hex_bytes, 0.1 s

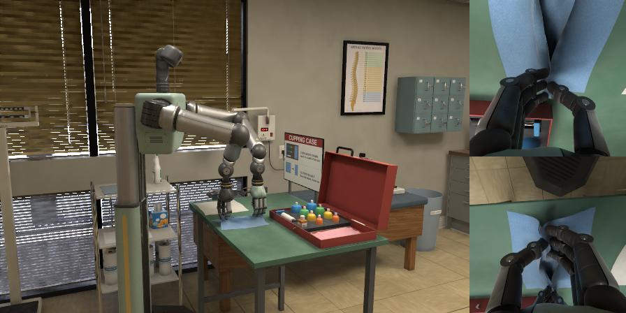R -44 588 1850, -1 100 0, -39 -1 92, 0, tips 0 -8 142, 23 5 145, 0 10 146, -23 4 145. L 115 590 1914, 1 100 0, -38 0 93, 0, tips 0 8 142, 23 -7 145, 0 -8 147, -23 -4 145. Base. Camera 631, 0 15 99, 100 0 0

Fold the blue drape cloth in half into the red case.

7FE8017F8800800800FFF8008008008008008008008008008008008007FC8097F8800800800FF5800800800800800800800800800800800800800800800
